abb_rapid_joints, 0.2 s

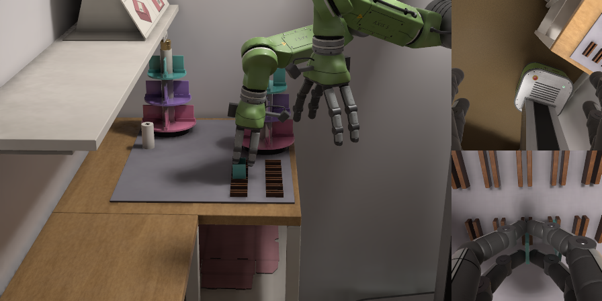R joints -28 16 24 46 146 95 101, 544 21 53, 14 -3 -99, 20 98 0, 0, tips 18 -6 147, 18 6 147, -18 9 147, -18 -8 147. L joints 17 -31 81 61 122 146 -148, 431 302 231, 0 0 -100, 30 -95 0, 126, tips 18 74 147, 18 -74 147, -18 -74 147, -18 74 147. Torso joints 842. Base. Camera 823 1598 721, -14 -92 -37, -99 15 -1
T_ROB_R: MoveAbsJ [-27.8,15.6,24.3,45.9,146.0,95.2,101.2], vmax, fine, tool0;
T_ROB_R: g_MoveTo 0.0;
T_ROB_R: Set_thumb [18.4,-5.9,146.7];
T_ROB_R: Set_index [18.4,6.4,146.7];
T_ROB_R: Set_middle [-18.4,8.7,146.7];
T_ROB_R: Set_ring [-18.4,-7.7,146.9];
T_ROB_L: MoveAbsJ [16.6,-30.6,80.9,61.4,121.6,146.0,-147.5], vmax, fine, tool0;
T_ROB_L: g_MoveTo 126.1;
T_ROB_L: Set_thumb [18.4,74.0,146.6];
T_ROB_L: Set_index [18.4,-74.1,146.5];
T_ROB_L: Set_middle [-18.4,-74.1,146.5];
T_ROB_L: Set_ring [-18.4,74.1,146.5];
Set_torso [842.4];
Set_base [0.0,0.0,0.0];

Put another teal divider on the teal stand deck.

T_ROB_R: MoveAbsJ [-27.8,14.1,26.8,47.5,144.7,98.5,99.0], vmax, fine, tool0;
T_ROB_R: Set_thumb [18.4,-1.9,144.7];
T_ROB_R: Set_index [18.4,1.4,144.7];
T_ROB_R: Set_middle [-18.4,3.3,144.4];
T_ROB_R: Set_ring [-18.4,-2.1,144.5];
